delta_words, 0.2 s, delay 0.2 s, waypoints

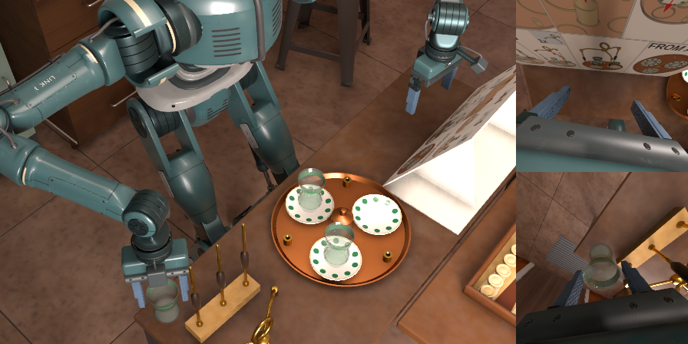R -181 1041 577, 2 98 -18, 99 1 17, 68. L 372 988 1046, 0 100 1, -77 1 -64, 110. Base. Camera 1119, -1 77 64, 100 1 0

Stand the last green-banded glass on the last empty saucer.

R up 1 tipaway 0 close 14 L right 0 tipaway 0 B501500500
